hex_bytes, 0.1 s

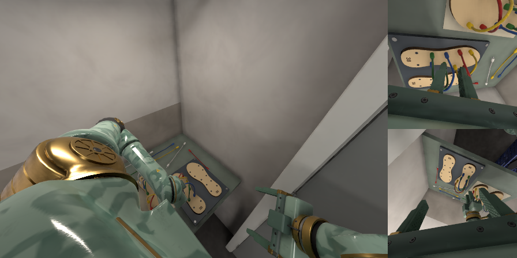R 175 402 136, -31 76 57, -37 46 -81, 100. L -71 584 273, 3 91 41, -61 -31 73, 24. Base. Head 46 39. Camera 707, 0 63 78, 100 0 0

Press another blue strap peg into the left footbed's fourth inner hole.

80080080080080080017482E7D384C7F97976B3C86800800800800800
